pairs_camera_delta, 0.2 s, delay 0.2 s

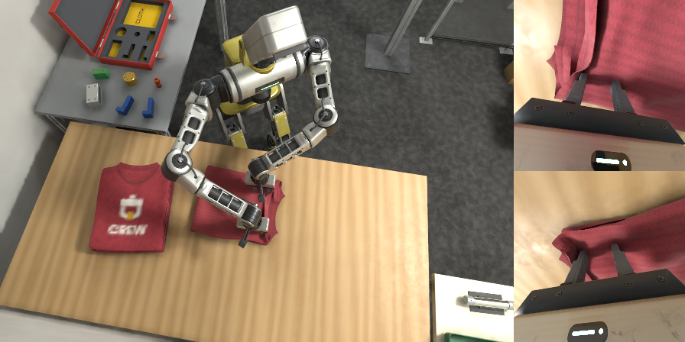R -6 227 1309, 7 38 92, -98 -13 13, 44. L 21 72 1370, 7 38 92, -98 -12 13, 44. Base. Camera 2104, 1 -37 -93

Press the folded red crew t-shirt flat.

R: position x=+8 y=+2 z=+3 rotation rx=+0.3 ry=-1.1 rz=+0.4 grip=+12 | L: position x=+10 y=+2 z=+3 rotation rx=+0.5 ry=-1.1 rz=+0.4 grip=+12 | base forward=+0 left=+0 turn_left=+0.0
